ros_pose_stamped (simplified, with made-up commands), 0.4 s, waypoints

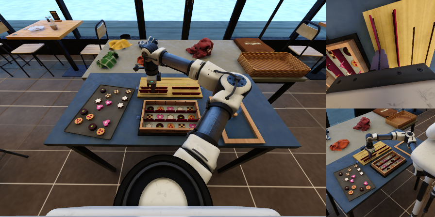R 763 58 37, 1 0 -100, 100 -1 1, 2. Base. Head 0 52. Camera 246 0 511, 62 0 -78, 0 -100 0
pose: {position: {x: 0.7626, y: 0.0580, z: 0.0368}, orientation: {x: 0.712, y: 0.702, z: 0.003, w: 0.001}}
gripper: {position: 0.0018}
base: {forward: 0.0000, left: 0.0000, turn_left: 0.000}
head: {pan: 0.000, tilt: 0.901}

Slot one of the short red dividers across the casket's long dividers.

pose: {position: {x: 0.7166, y: 0.0071, z: 0.0762}, orientation: {x: 0.848, y: 0.531, z: 0.000, w: 0.000}}
gripper: {position: 0.0000}
base: {forward: -0.0001, left: 0.0000, turn_left: 0.000}
